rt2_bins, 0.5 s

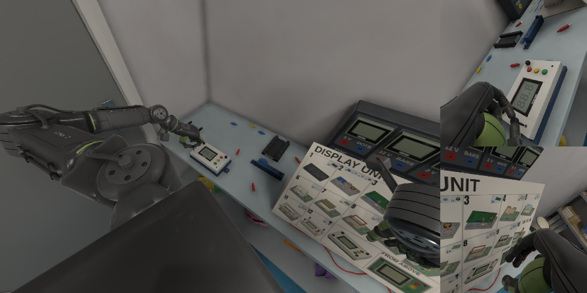R 403 -101 202, 0 0 -100, 76 -65 0, 19, tips 15 30 124, 24 64 125, 6 64 125, -10 41 66, -22 39 59. L 241 506 71, 1 -2 -100, -93 36 -2, 2, tips 18 -34 106, 18 -57 108, 7 -45 63, -10 -42 56, -22 -42 51. Base. Head 53 49. Camera 67 65 597, 39 53 -75, 80 -60 0

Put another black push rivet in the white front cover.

0 128 128 128 128 128 128 206 128 128 128 128 128 128 128 128 128 128 128 128 128 128 128 129 129 121 129 127 130 255 128 128 128 128 128 128 128 128 128 128 128 128 128 128 128 128 128 128 128 128
